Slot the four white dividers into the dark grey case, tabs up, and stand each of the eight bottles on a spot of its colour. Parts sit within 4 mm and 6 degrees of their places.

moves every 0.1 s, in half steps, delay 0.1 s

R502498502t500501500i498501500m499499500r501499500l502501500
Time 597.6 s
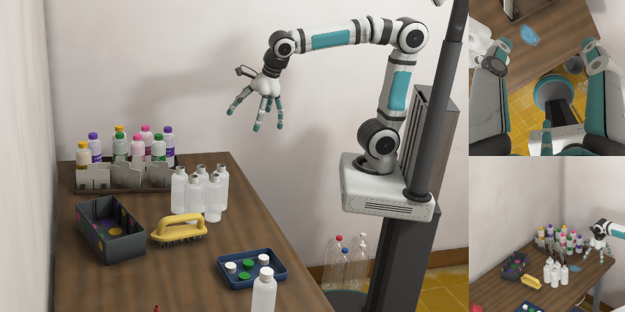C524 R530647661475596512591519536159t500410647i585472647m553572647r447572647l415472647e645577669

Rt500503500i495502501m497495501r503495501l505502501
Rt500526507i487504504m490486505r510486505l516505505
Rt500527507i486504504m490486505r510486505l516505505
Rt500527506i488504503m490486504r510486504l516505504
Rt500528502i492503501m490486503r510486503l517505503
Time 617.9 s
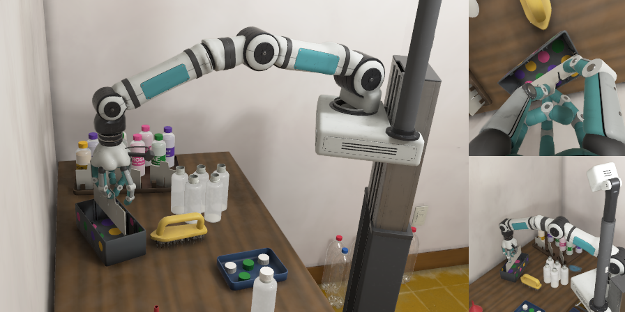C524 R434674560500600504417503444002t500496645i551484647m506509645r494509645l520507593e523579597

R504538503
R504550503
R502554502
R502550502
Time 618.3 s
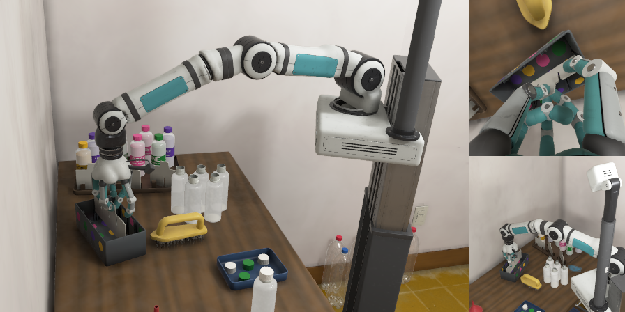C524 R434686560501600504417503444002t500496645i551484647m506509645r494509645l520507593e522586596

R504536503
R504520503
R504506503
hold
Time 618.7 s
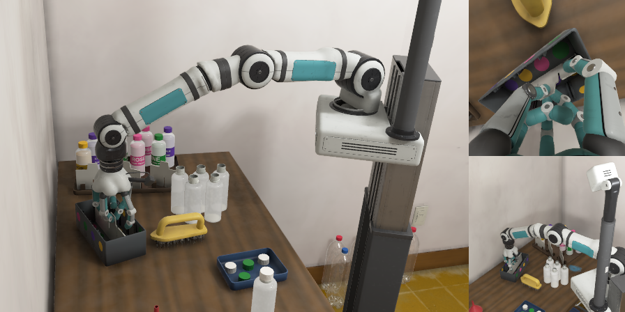C524 R434690560500600504417502444002t500496645i551484647m506509645r494509645l520507593e521590596

hold
hold
Rt500490500i516495500m504506500r496506500
hold
Rt500490500i516495499
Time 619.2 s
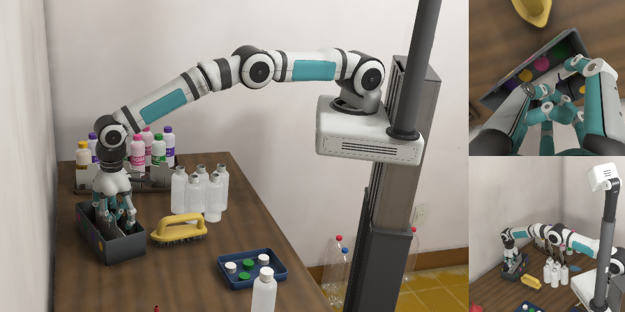C524 R434691560500600504417502444010t500490645i561480647m508512644r492512644l520507593e521591596

Rt500490499i516495497m504506500r496506500
Rt500490501i516495497m505506501r495506501
Rt500493502i516495496m503504502r497504502
Ri516495495m502502502r498502502
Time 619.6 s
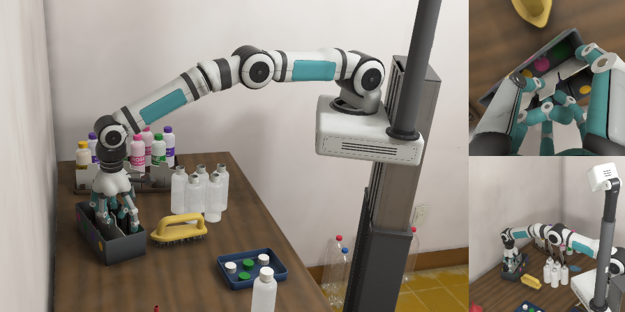C524 R434690560500600504417502444028t500479646i579475644m513518645r487518645l520507593e521590596

Ri515495494
Ri515495493
Ri512496494
Ri509497496
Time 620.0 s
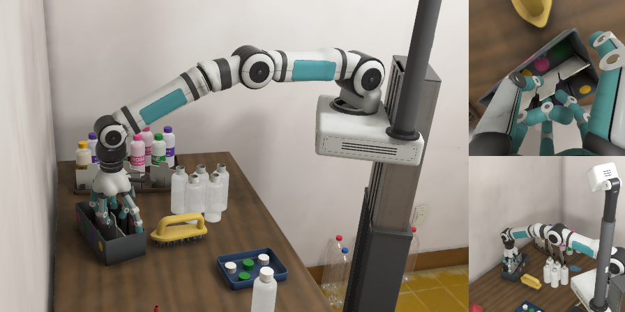C524 R434690560500600504417502444030t500478647i596469637m513519646r487519646l520507593e521590596

Ri506498497
Ri505498498
R504496503i505498497
R504486503i505498497
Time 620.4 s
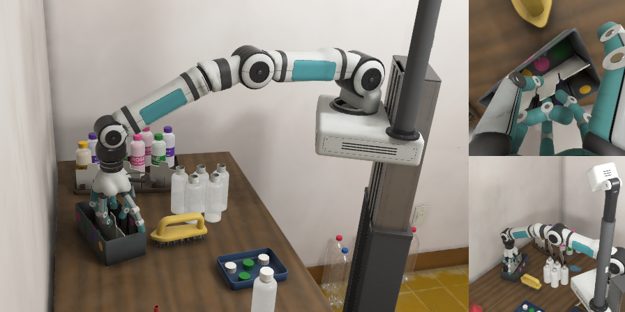C524 R434690560500600504417502444030t500478647i604466634m513519646r487519646l520507593e521590596

R504474503i505498497
R504458503
R503450505500502500500i505499497
R502454512500510500500i504499497
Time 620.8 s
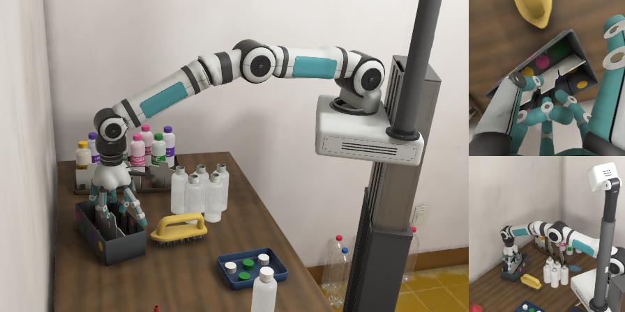C524 R434682561500600504416502445030t500478647i610464631m513519646r487519646l520507593e522584596

R503468525498518498500i503499498
R501478535496526497500
R500484542496534497500
R502490545494536499500
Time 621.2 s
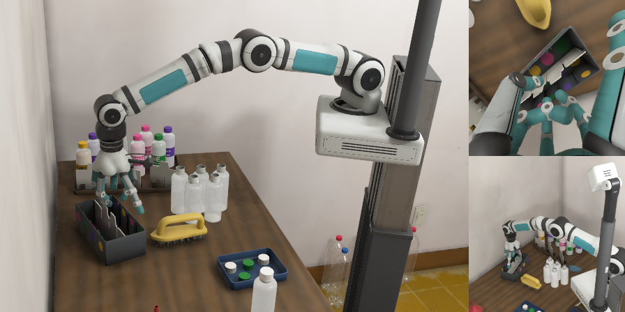C524 R434678567502600502408503461030t500478647i612464629m513519646r487519646l520507593e522579600

R502494545494536499500
R502494545494538499500
R499496546494538499500
R501496547494538499500
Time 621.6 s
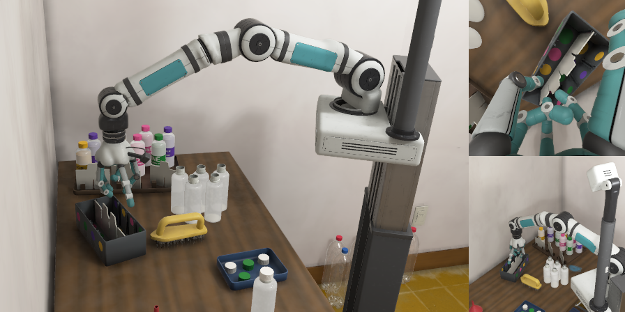C524 R433677576502600496401502488030t500478647i612464629m513519646r487519646l520507593e521573606

R501496547496538501500
R504496545496536501500
R502496545494536501500
R502496545494538501500
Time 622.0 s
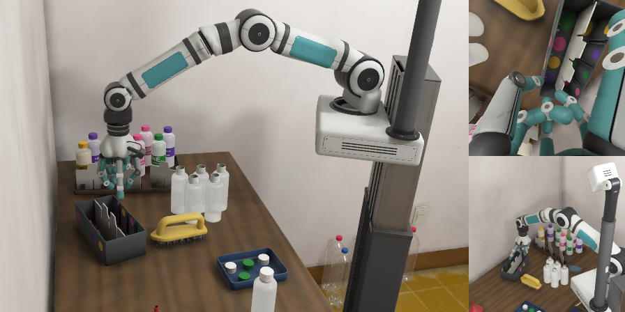C524 R433677586500600492401501516030t500478647i612464629m513519646r487519646l520507593e522568612

R501496547496538501500
R501496547496536501500
R502496545495536503500
R502496545495538503500
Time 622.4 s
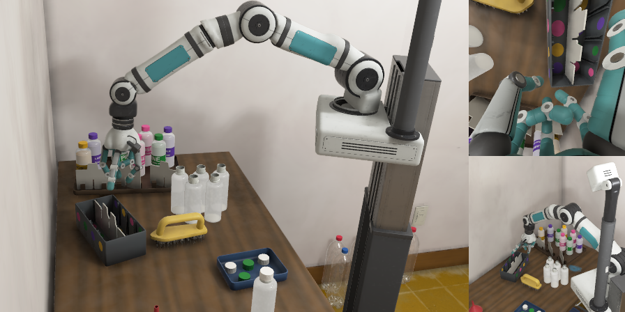C524 R433677595496599489410501544030t500478647i612464629m513519646r487519646l520507593e523563617

R502496545495538503500
R502496545495536503500
R502496545495536505500
R502496545495538505500
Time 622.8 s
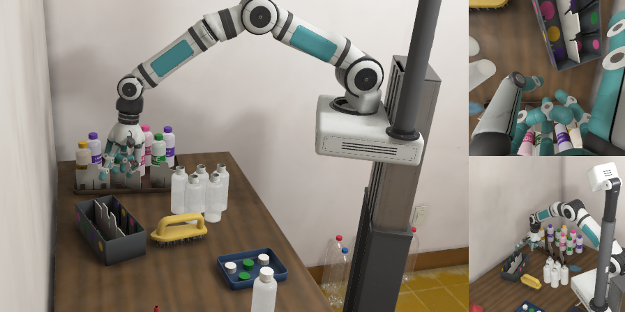C524 R433676606489599487428501570030t500478647i612464629m513519646r487519646l520507593e524558622

R501496547497538504500
R502496545497536504500
R502498545497536506500
R502496545497538506500
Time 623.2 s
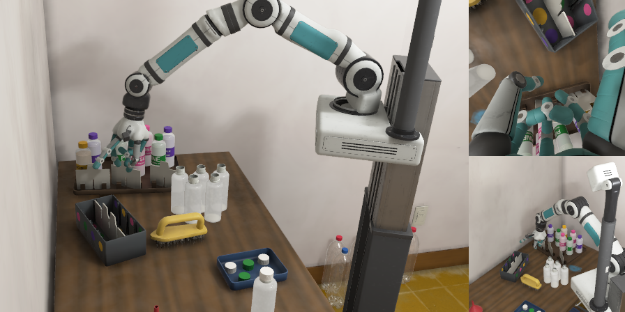C524 R432676614483598489448501585030t500478647i612464629m513519646r487519646l520507593e526555626

R502496545499538506500
R502498545499538506500
R502496543499536506500
R502496543499536506500
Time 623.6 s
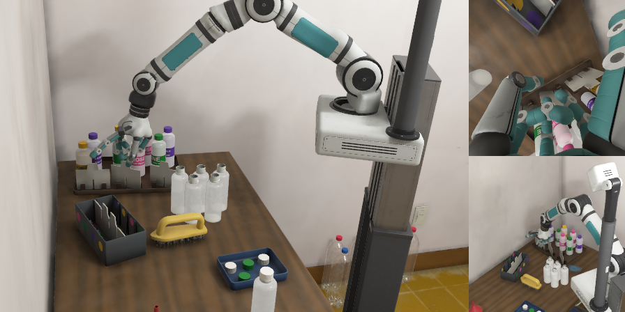C524 R432676625476597494477500597030t500478647i612464629m513519646r487519646l520507593e528552629

R502496545499538506500
R502498545499538506500
R500498542501536506500
R502500543501536506500
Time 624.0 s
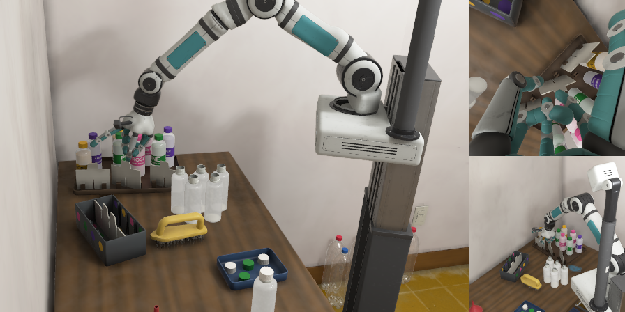C524 R432676633471596501502500600030t500478647i612464629m513519646r487519646l520507593e529551632

R502502543501536506500
R500508538501532504500
R502514531501526504500
R501516520502518502500
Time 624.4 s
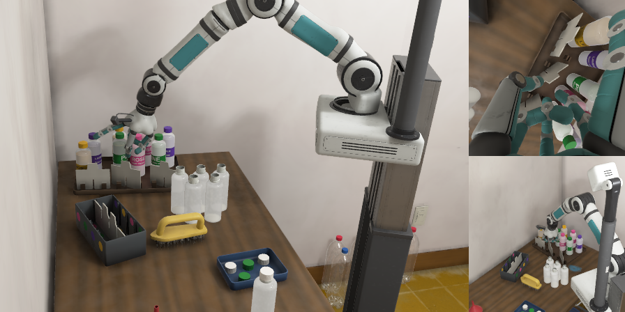C524 R432678642469595509527500596030t500478647i612464629m513519646r487519646l520507593e528551633

R503514510500510502500
R503510505
hold
hold
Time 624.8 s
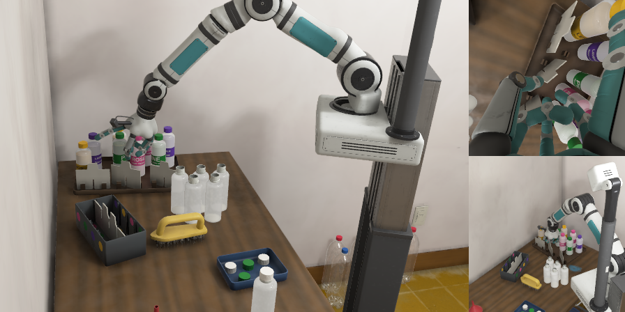C524 R432680643469594510530500595030t500478647i612464629m513519646r487519646l520507593e527553634

R502496502
hold
hold
R502498502
hold
R502498502
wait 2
R502506500
R502516500
